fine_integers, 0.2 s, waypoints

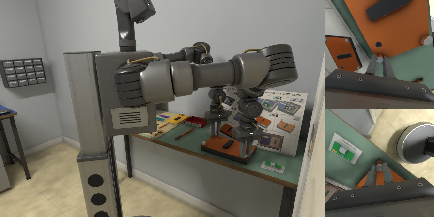R 512 -99 846, 0 0 -100, -99 -10 0, 18. L 468 128 846, 0 0 -100, -99 -10 0, 18. Base. Camera 83 -805 1299, 11 95 -30, 99 -13 -4
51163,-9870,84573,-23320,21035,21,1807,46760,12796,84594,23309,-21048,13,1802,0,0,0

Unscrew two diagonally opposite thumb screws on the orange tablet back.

51188,-9871,84544,-27974,14285,27,28,46787,12792,84565,27964,-14299,14,30,2,0,-1
